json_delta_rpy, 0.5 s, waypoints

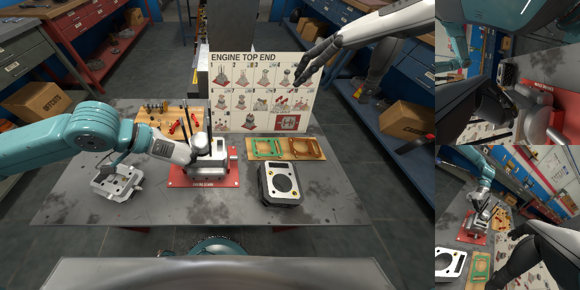R 433 -218 327, 0 0 -100, 50 87 0, 96, tips 15 -12 123, 21 106 124, 4 106 125. L 399 80 135, 51 -21 -84, 37 93 -1, 1, tips 15 -35 124, 16 -56 125, 7 -45 63. Base. Head 0 55. Camera 181 0 494, 57 0 -82, 0 -100 0

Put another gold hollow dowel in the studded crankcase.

{"right": {"position": {"x": -0.1, "y": 0.1, "z": 0.1}, "thumb": {"thumb_x": 0.0, "thumb_y": 0.1, "thumb_z": 0.0}}, "left": {"position": {"x": 0.1, "y": 0.0, "z": 0.0}, "grip": 0.05, "thumb": {"thumb_x": 0.0, "thumb_y": 3.0, "thumb_z": 0.1}, "index": {"index_x": 0.0, "index_y": -1.9, "index_z": 0.2}, "middle": {"middle_x": 0.0, "middle_y": 0.2, "middle_z": 0.1}}, "head": {"pan": -0.1, "tilt": 0.1}}
